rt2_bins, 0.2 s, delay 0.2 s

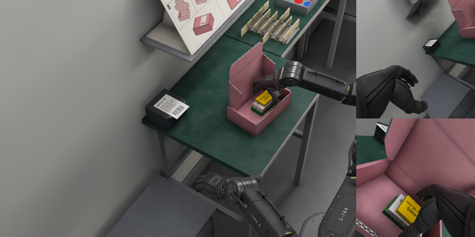R 477 -237 859, 0 0 -100, 95 -32 0, 81, tips 13 -11 103, 18 89 104, 3 89 105, -11 90 102, -23 85 87. L 471 291 972, 16 -6 -98, -92 34 -18, 44, tips 13 -11 105, 17 -68 105, 4 -68 105, -11 -68 102, -23 -69 92. Base. Camera 142 1003 2234, 33 -56 -76, -90 -43 -8

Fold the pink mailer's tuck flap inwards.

0 126 129 140 128 124 128 0 128 128 128 128 128 128 128 128 128 128 128 128 128 128 128 128 128 128 128 128 128 115 128 128 128 128 128 128 128 128 128 128 128 128 128 128 128 128 128 128
